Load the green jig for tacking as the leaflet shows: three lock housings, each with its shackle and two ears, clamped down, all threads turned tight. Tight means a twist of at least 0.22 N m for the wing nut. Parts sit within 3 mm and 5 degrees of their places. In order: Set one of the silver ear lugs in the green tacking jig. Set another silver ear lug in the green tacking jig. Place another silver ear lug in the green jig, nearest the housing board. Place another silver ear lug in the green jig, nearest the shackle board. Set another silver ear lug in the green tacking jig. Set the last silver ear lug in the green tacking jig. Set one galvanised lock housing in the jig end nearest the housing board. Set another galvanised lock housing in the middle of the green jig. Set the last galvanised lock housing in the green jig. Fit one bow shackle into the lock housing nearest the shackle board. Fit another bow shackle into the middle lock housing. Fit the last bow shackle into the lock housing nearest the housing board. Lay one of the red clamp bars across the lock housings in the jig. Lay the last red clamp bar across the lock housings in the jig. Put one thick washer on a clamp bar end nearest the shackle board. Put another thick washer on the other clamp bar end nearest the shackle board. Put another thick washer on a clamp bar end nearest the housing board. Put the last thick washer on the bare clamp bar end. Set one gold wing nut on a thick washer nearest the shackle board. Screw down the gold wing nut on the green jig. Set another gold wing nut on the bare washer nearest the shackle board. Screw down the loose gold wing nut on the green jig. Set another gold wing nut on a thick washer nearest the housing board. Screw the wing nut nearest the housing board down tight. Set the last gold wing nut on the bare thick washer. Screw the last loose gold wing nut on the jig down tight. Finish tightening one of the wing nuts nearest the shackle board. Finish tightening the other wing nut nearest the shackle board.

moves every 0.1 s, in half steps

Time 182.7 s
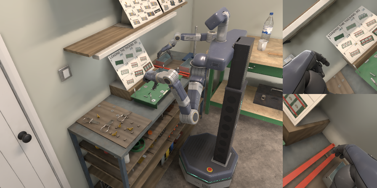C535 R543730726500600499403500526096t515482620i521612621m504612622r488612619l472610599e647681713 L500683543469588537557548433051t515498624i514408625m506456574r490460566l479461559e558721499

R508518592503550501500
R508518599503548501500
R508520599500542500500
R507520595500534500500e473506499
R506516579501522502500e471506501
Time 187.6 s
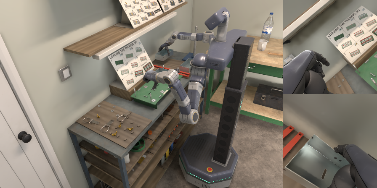C535 R545732758500600500421500561096t517491623i521610622m504604625r487604621l472606601e639680713 L500683543469588537557548433051t515498624i514408625m506456574r490460566l479461559e558721499

R502414464500490500500e511458502
R501422446500484500500t494529502e519464499
R501434431500480500500e519470499
R499448418500476500500e520478498
R498460413500474500500e516486499
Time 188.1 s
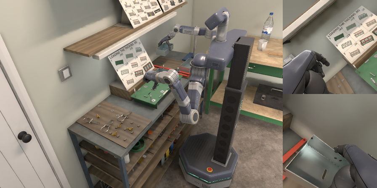C535 R545713742500600500412500548096t514491623i521610622m504604625r487604621l472606601e645670714 L500683543469588537557548433051t515498624i514408625m506456574r490460566l479461559e558721499

R498470409498470501500e512492499
R498476409498468501500t496528502r501489502e507498500
R495482409500468500500
R495486409500468500500
R494490411500466500500e493500500
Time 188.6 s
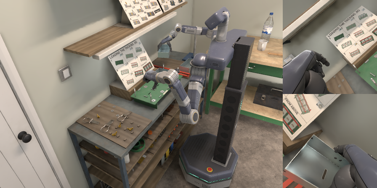C535 R543708720500600500403500524096t514491623i521610622m504604625r488604621l472606601e647670713 L500683543469588537557548433051t515498624i514408625m506456574r490460566l479461559e558721499

R494492414500466500500e486500500
R493492417500466500500e481504501
R492494418500466500500e474506501
R490496419498466501500t496527502i500477506e471506501
R490496419498466501500e467508498
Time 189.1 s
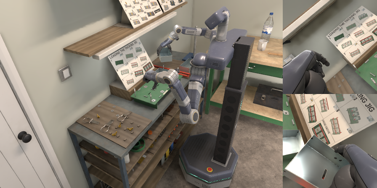C535 R541707697500600500400500492096t514491623i521610622m504604625r488604621l472606601e642671714 L500683543469588537557548433051t515498624i514408625m506456574r490460566l479461559e558721499

R490496419500466500500e466510500
R488496420500466500500e459504497
R486496420500466500500
R485500418500466500500
R481494416498466501500
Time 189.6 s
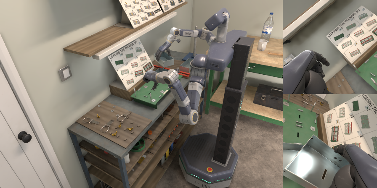C535 R537707676500600500408500460096t514491623i521610622m504604625r488604621l472606601e630673713 L500683543469588537557548433051t515498624i514408625m506456574r490460566l479461559e557721498

R479498414500466500500t496526502i500476506l499499501e438504487
R477500414500468500500e434496482
R476502412498468501500e431500477
R474506411498470501500e430504473
R473506412500472500500
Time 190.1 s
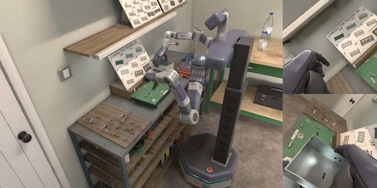C535 R529708650500600500427500432096t514491623i521610622m504604625r488604621l472606601e612673707 L500683543469588537557548433051t515498624i514408625m506456574r490460566l479461559e558721499

R472514415500474500500t497525502l500498501
R470522418499476503500
R471534427499482503500e441514461
R477546438500486500500
R486554459500492500500
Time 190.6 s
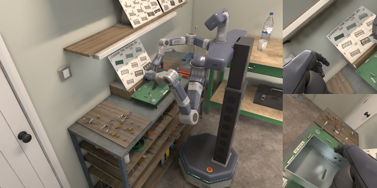C535 R521717628500600500442500419096t515491623i521610622m504604625r488604621l472605601e595677697 L500683542469588537557548433051t515498624i514408625m506456574r490460566l479461559e558721499

R492554479
R498544494499500503500
R502532499
R503516501e503508501
Re500498500
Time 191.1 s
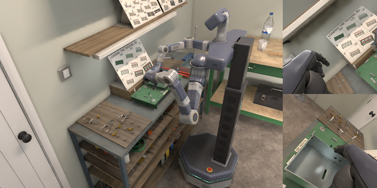C535 R520728625500600500443500418096t515491623i521610622m504604625r488604621l472605601e594684695 L500683543469588537557548433051t515498624i514408625m506456574r490460566l479461559e558721499

hold
hold
Rt497525502i499475505m500482501r501488502l501499501
hold
R506496501
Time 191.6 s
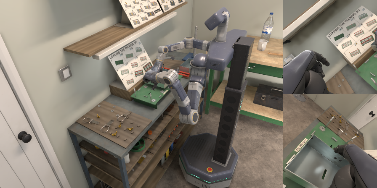C535 R520728625500600500443500418096t515491623i521608622m504604625r488604621l472606601e594683695 L500683543469588537557548433051t515498624i514408625m506456574r490460566l479461559e558721499

R507496503i500478505l500496502
hold
hold
R503496501l500499500
hold
R503500501500498500500l501500500
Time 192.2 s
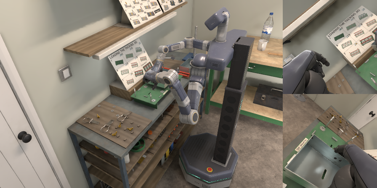C535 R520728626500600500443500418096t516491623i521608622m504604625r488603621l472604602e594683696 L500683543469588537557548433051t515498624i514408625m506456574r490460566l479461559e558721499

R506506501501496502500
R507512503503494501500
R505516504503494501500
R504512502
hold
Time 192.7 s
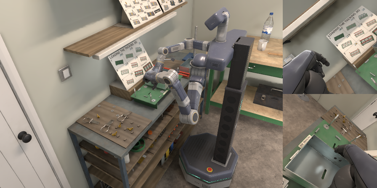C535 R520732626500600501447501415096t516491623i521608622m504604625r488603621l473605601e594686695 L500683543469588537557548433051t515498624i514408625m506456574r490460566l479461559e558721499

hold
hold
R504502499
R504508499500498500500t495526502l499499501
R504512499
R503512501
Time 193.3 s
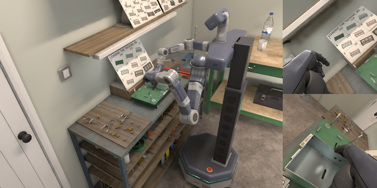C535 R521734626500600501447501415096t516491623i521608622m504604625r488603621l472605602e595687695 L500683543469588537557548433051t515498624i514408625m506456574r490460566l479461559e558721499

R503506501i501478505l500497502
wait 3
R503502501t497513502i500489503m500491501r500494501l500498501
Rt499500500i500500501m500500501r500500501l499500500
Rt500499500i500501499m500501500r500502500l500501499
Rt499498500i500501499m500502500r500502500l500502498
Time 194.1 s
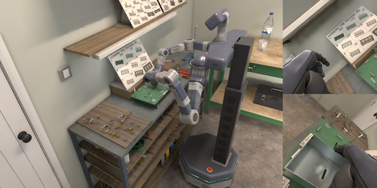C535 R521735626499600501447500415096t517488623i522612621m504605626r488605621l472605602e595688695 L500683543469588537557548433051t515498624i514408625m506456574r490460566l479461559e558721499

Rt499498499i500501498m500503498r500503499l500503498
Rt499496498i500507495m500507496r500507497l500506495
Rt499494497i500508495m500505497
Rt499495497i500504498
R504494499t499499499i500499502l499502499
